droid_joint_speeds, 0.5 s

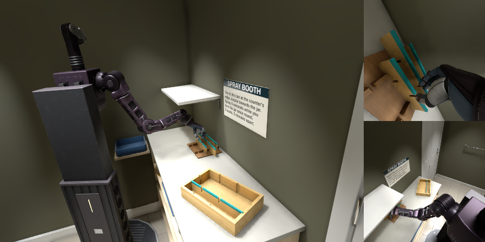R joints 6 19 45 78 -27 -69 18, 269 -593 938, -41 -16 -90, 36 -93 0, 16, tips 12 25 104, 21 53 105, 6 54 105, -8 34 55, -18 32 50. Torso joints 878. Base. Camera -942 -609 1510, 93 10 -34, 7 -99 -9

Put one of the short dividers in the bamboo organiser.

[0.02, 0.00, -0.02, -0.24, -0.06, 0.19, 0.12, 0.90, 0.000, 0.008, 0.002, -0.002, -0.005, 0.002, 0.000, -0.010, 0.001, 0.000, 0.000, 0.000, 0.000, 0.000, 0.000, 0.000, 0.000, 0.000, 0.000]
